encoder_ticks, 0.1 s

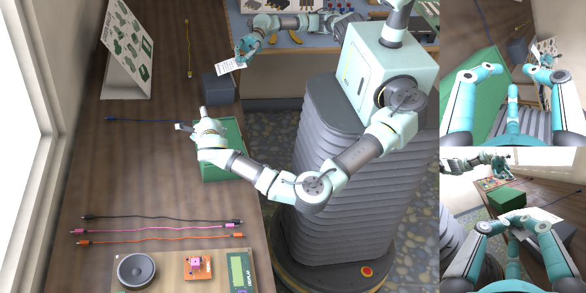R joints -31 62 28 111 -52 62 -147, 386 -342 953, 51 85 -12, 61 -46 -64, 0, tips 0 -5 147, 7 4 146, -7 5 147. L joints 70 32 -69 77 -68 67 -75, 570 4 961, -4 -93 -37, 18 -37 91, 37, tips 0 27 147, 23 -13 146, -24 -14 146. Torso joints 304. Base. Camera 720 1084 1892, -13 -71 -69, -99 15 3
1697,2759,2367,3314,1458,2752,371,0,0,-5,147,7,4,146,-7,5,147,2848,2411,1265,2927,1279,2815,1200,37,0,27,147,23,-13,146,-24,-14,146,304,0,0,2048

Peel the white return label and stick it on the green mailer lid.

1706,2760,2352,3329,1459,2729,385,0,0,6,140,-7,-4,137,8,-5,137,2863,2421,1247,2956,1265,2779,1272,38,0,27,147,23,-14,146,-23,-14,146,304,0,0,2048
